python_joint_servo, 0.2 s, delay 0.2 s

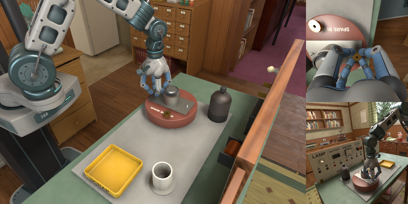R joints 2 -58 31 104 0 46 -72, 451 318 94, 0 0 -100, -61 79 0, 21, tips 0 -19 157, 20 0 157, 0 21 158, -21 0 158. Torso joints 590. Camera 767 -296 584, -37 69 -63, 89 46 -3
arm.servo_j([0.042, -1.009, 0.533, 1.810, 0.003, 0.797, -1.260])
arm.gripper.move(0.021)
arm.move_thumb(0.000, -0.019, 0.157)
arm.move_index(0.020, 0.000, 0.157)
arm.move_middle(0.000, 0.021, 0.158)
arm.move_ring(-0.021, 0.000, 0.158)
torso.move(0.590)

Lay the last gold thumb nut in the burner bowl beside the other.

arm.servo_j([0.041, -1.008, 0.516, 1.806, 0.003, 0.817, -1.260])
arm.gripper.move(0.006)
arm.move_thumb(0.000, -0.011, 0.154)
arm.move_index(0.009, 0.000, 0.152)
arm.move_middle(0.000, 0.007, 0.151)
arm.move_ring(-0.009, 0.000, 0.152)
